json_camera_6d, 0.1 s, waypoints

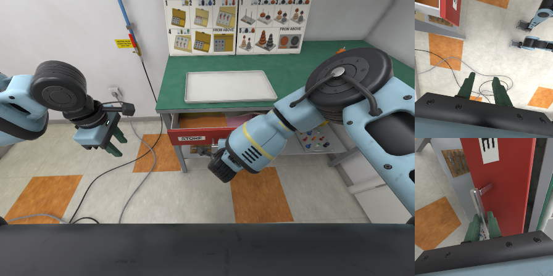R 84 34 610, 18 -25 95, -3 -97 -25, 17. L -270 26 426, 0 59 81, 4 81 -59, 39. Base. Head 0 54. Camera 1239, 0 -58 -81
{"right": {"position": [0.084, 0.034, 0.610], "rotation": [-0.984, -0.018, 0.180, -0.028, -0.968, -0.250], "gripper": 0.017}, "left": {"position": [-0.270, 0.026, 0.426], "rotation": [0.999, -0.030, 0.019, 0.035, 0.809, -0.587], "gripper": 0.039}, "base": [0.000, 0.000, 0.000], "head": [-0.001, 0.950]}

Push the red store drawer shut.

{"right": {"position": [0.084, 0.012, 0.626], "rotation": [-0.985, -0.026, 0.170, -0.017, -0.968, -0.250], "gripper": 0.012}, "left": {"position": [-0.270, 0.026, 0.426], "rotation": [0.999, -0.031, 0.020, 0.037, 0.811, -0.583], "gripper": 0.039}, "base": [0.000, 0.000, 0.000], "head": [-0.002, 0.950]}
